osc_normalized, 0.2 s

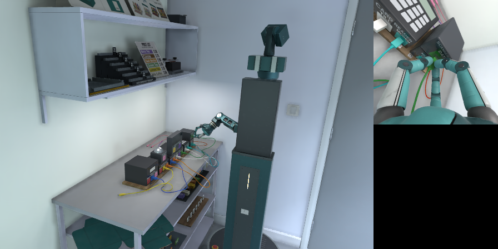R 225 506 963, 4 84 -55, 90 21 38, 8, tips 0 -16 152, 5 3 147, -14 8 152. Base. Camera -1651 -214 1671, 88 37 -30, 40 -91 4

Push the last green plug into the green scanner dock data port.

[-0.001, 0.006, -0.012, 0.004, 0.018, 0.000, 1.00, 0.000, 0.032, -0.013, -0.029, -0.019, -0.018, 0.033, -0.017, -0.024, 0.000, 0.000, 0.000]
